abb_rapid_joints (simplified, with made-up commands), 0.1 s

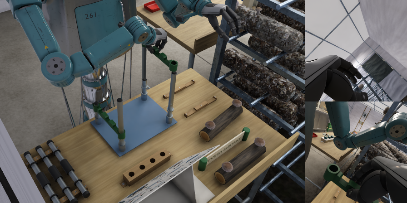R joints 60 10 -72 104 78 -62 -4, 282 134 331, -23 16 -96, -1 99 16, 10, tips 16 33 124, 23 59 125, 6 58 125. L joints 16 29 -9 133 -3 -54 32, 526 255 481, 82 0 -57, -57 0 -82, 33, tips 15 -23 124, 24 -71 126, 7 -70 125. Torso joints 457. Base. Camera 1066 -538 1066, -54 46 -70, 62 78 3
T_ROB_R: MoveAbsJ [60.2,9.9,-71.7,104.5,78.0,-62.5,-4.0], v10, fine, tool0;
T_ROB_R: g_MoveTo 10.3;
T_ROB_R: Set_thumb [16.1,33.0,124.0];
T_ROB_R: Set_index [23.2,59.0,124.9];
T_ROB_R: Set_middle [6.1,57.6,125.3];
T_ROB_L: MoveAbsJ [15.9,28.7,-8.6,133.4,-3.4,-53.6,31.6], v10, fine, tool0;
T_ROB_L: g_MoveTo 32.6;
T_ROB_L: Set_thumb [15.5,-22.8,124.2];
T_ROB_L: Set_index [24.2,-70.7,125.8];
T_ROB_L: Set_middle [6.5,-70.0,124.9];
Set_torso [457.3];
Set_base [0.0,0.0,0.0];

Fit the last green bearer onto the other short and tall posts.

T_ROB_R: MoveAbsJ [60.4,9.3,-72.5,103.9,77.4,-62.9,-5.0], v40, fine, tool0;
T_ROB_R: g_MoveTo 0.0;
T_ROB_R: Set_thumb [18.3,58.2,114.0];
T_ROB_R: Set_index [21.5,48.3,120.2];
T_ROB_R: Set_middle [5.5,44.9,119.0];
T_ROB_L: Set_index [24.2,-70.8,125.8];
T_ROB_L: Set_middle [6.5,-70.1,124.9];
Set_base [-0.2,-0.1,0.0];
